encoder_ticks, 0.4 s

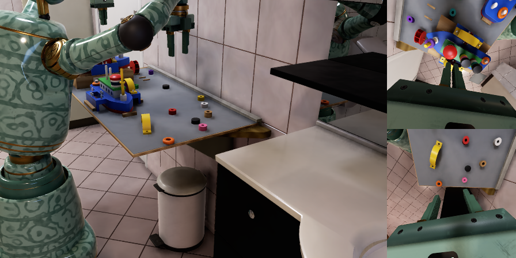R joints 158 66 -114 101 -120 141 -119, 458 -384 1069, 0 0 -100, 98 17 0, 55. L joints 154 52 -121 80 -112 129 -105, 542 389 1070, 0 1 -100, -99 -15 0, 6. Torso joints 180. Base. Camera -262 -1400 1331, 56 72 -40, 79 -61 2
3848,2794,755,3201,678,3657,690,55,3797,2644,669,2958,779,3517,850,6,180,0,0,2048

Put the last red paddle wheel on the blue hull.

3847,2793,756,3201,679,3657,691,55,3797,2644,668,2956,779,3518,848,8,180,3,81,1974
